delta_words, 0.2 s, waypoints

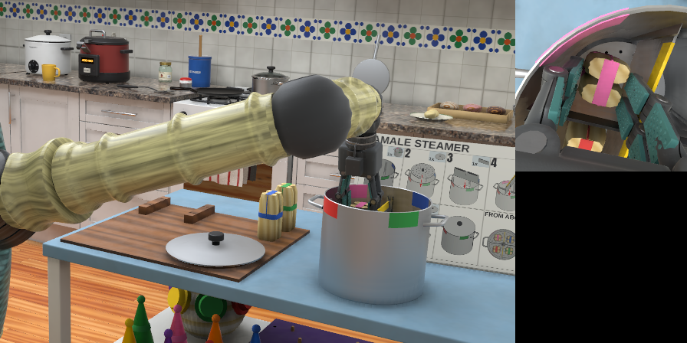R 237 414 1480, 8 98 15, 90 -1 -43, 50. Camera 566, 1 23 97, 100 -5 0

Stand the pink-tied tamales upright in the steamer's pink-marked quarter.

R left 1 down 1 open 15
